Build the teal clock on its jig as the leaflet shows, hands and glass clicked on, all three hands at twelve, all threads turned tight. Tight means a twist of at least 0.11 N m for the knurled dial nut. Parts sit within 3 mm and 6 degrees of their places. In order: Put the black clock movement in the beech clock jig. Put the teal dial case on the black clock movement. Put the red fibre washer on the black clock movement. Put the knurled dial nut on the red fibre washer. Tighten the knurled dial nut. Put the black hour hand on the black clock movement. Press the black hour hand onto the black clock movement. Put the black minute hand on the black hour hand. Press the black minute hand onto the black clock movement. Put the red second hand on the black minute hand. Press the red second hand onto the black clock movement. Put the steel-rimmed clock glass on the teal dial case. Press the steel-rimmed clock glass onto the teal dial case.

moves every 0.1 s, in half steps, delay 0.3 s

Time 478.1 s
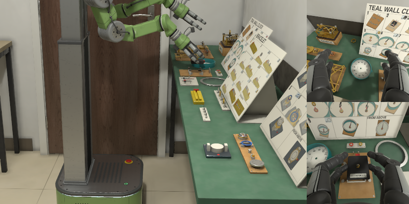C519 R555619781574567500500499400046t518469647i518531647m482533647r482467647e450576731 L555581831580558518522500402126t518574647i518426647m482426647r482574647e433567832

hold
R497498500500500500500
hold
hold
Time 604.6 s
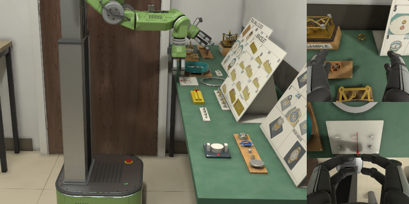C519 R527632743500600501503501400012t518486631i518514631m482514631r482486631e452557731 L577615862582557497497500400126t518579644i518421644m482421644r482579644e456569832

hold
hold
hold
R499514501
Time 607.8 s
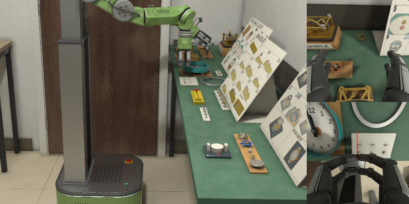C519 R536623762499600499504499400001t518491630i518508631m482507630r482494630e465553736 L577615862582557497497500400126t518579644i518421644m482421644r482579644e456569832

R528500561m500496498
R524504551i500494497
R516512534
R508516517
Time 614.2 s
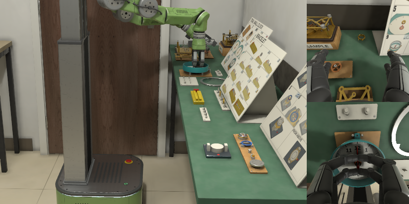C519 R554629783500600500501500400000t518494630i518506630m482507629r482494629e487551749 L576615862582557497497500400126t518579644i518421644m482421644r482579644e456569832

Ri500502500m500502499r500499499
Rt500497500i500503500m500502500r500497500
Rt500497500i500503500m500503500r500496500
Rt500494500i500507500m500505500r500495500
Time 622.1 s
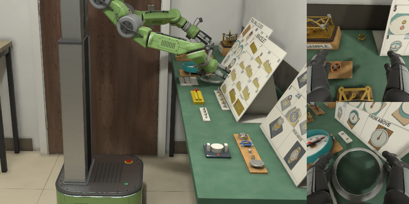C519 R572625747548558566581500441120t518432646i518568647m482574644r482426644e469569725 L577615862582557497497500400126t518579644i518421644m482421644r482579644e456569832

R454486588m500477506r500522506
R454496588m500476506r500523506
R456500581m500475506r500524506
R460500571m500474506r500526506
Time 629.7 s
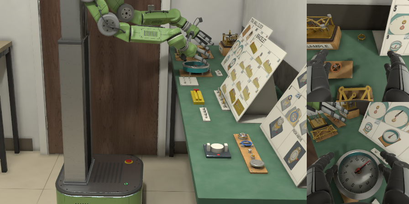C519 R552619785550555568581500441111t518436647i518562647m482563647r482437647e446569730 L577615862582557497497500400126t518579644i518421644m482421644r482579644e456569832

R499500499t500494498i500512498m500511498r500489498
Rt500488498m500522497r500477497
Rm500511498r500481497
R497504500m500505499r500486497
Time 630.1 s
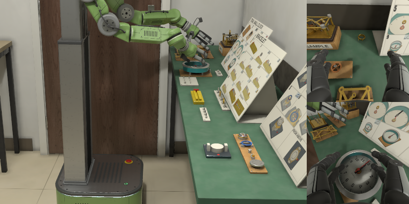C519 R552619785550555568581500441093t518443648i518551648m482552649r482449648e447569730 L577615862582557497497500400126t518579644i518421644m482421644r482579644e456569832

R497510500r500499500
R497512500r500505501
R497516500m500499500r500507501
R499520499m500499500r500507501
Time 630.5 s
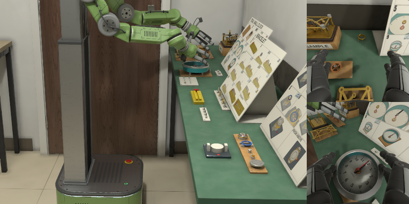C519 R552619785550554568581499441108t518437647i518562646m482563647r482432645e447569730 L577615862582557497497500400126t518579644i518421644m482421644r482579644e456569832

R497526497r500508502
R496530498r500509502
R496532498r500511503
R496534498r500512503
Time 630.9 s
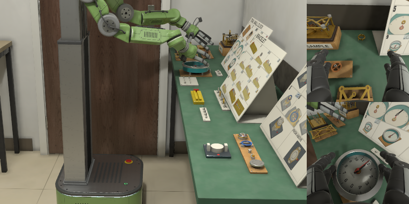C519 R553620785550553568581499441109t518437647i518562646m482563646r482431645e447570730 L576615862582557497497500400126t518579644i518421644m482421644r482579644e456569832

R496536498m500499501r500513503
Rr500514504
Rr500516504
Rr500517504
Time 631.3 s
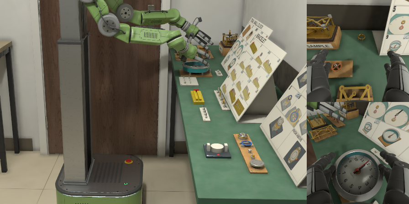C519 R553620785550553568581499441109t518437647i518562646m482563646r482432644e448570730 L576615862582557497497500400126t518579644i518421644m482421644r482579644e456569832

Rr500518504
Rm500499502r500519505
Rr500520505
R504502499500500500500m500498502r500521505
R503490500497500503500r500521504
R503478503499500501500r500519503
R511468514503508492500
R523464527510520482500t500498500i500503500m500501499r500512502
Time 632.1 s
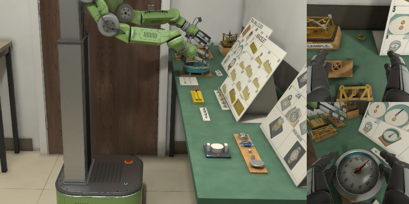C519 R552620784550554568581500441109t518437647i518562646m482564647r482437647e447569730 L576615863582557497497500400126t518579644i518421644m482421644r482579644e456569832

R533470537512526478500m500502499r500509502
R536478540512530475500t500498500m500504499r500502501
R536482543513530473500t500497500i500503500m500504499r500487498
R530482543515530475500t500499500i500501500m500501499r500486497
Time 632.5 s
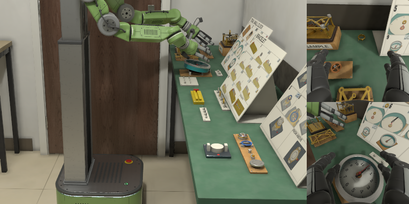C519 R557613790561547564574496432112t518436647i518564646m482563647r482450649e446569729 L577615862582557497497500400126t518579644i518421644m482421644r482579644e456569832

R515480536512524480500t500496500i500504500m500504500r500484497
R499476528509518483500
R491474525509516483500
R487472512507514487500
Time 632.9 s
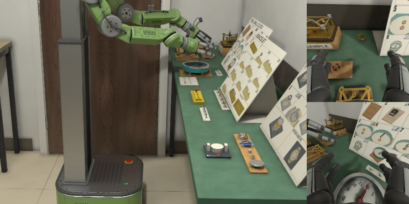C519 R564610797578532554559492420117t518434647i518566646m482565646r482439648e449568730 L577615862582557497497500400126t518579644i518421644m482421644r482579644e456569832

R479468481503506494500t500498500i500502500m500502500r500497500
R474466456499498501500
R473466446498494504500t500498500m500502500
R476472449497492506500t500498500i500502500m500503500r500498500
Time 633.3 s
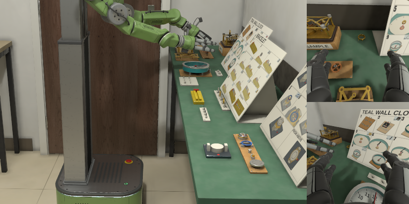C519 R563604800586521547549491414123t518431647i518569646m482569647r482432647e451555731 L577615863582557497497500400126t518579644i518421644m482421644r482579644e456569832

R477478456494490508500m500502500r500498500
R480476464496488510500
R481480466496488510500
R475480460493482513500t500498500i500502500m500502500r500498500
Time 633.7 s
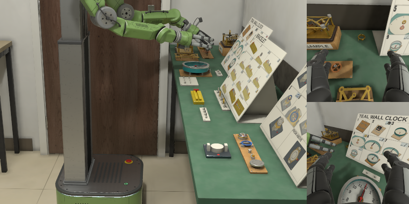C519 R557598790582526550554491416126t518428646i518572646m482573647r482428647e438564725 L577615862582557497497500400126t518579644i518421644m482421644r482579644e456569832

R467476451490476518500t500499500i500501500m500501500r500499500
R461480448488472522500t500496498i500504498m500504498r500496498
R461492451487470524500t500499500i500500501m500500499r500500499e507494524
R465522458487474521500t500495497i500505497m500505497r500495497e517504520
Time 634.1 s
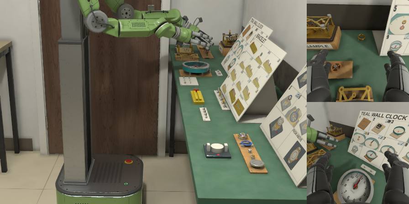C519 R552594782573536558564493423126t518426646i518574646m482574646r482426646e432564726 L577615862582557497497500400126t518579644i518421644m482421644r482579644e456569832

R472554465490480518500i500504498e520508515
R481572477493486513500t500497498e515512507 Le500498500
R492572489
R496562496
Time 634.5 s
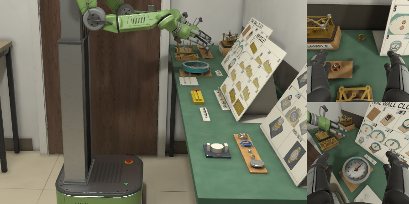C519 R544596773555551566578498438126t518422645i518577645m482577645r482423645e433564731 L577615862582557497497500400126t518579644i518421644m482421644r482579644e456570832

R497548497
R496528498
R497510500
hold
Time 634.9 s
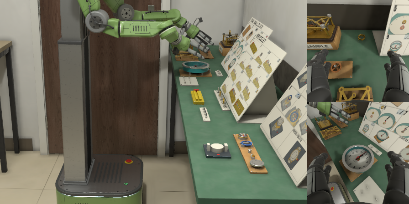C519 R542611771549555568581500441126t518420643i518579643m482579643r482421644e435567731 L577615862582557497497500400126t518579644i518421644m482421644r482579644e456569832

hold
hold
hold
hold
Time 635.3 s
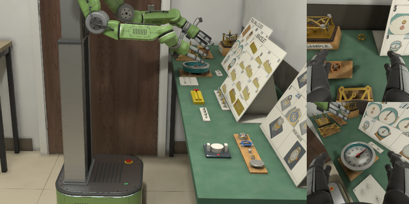C519 R542613771549555567581500441126t518420643i518579643m482579643r482421643e435567731 L577615862582557497497500400126t518579644i518421644m482421644r482579644e456569832

hold
hold
R499500499
hold
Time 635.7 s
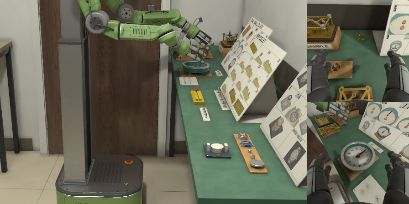C519 R542613771549555567581500441126t518420643i518579643m482579643r482421643e435567731 L577615862582557497497500400126t518579644i518421644m482421644r482579644e456569832

hold
hold
hold
hold
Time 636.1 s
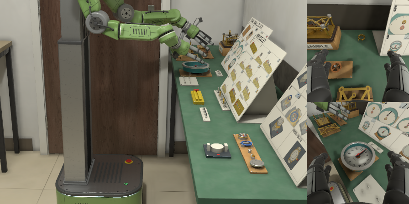C519 R542613771549555567581500441126t518420643i518579643m482579643r482421643e435567731 L577615862582557497497500400126t518579644i518421644m482421644r482579644e456569832

done
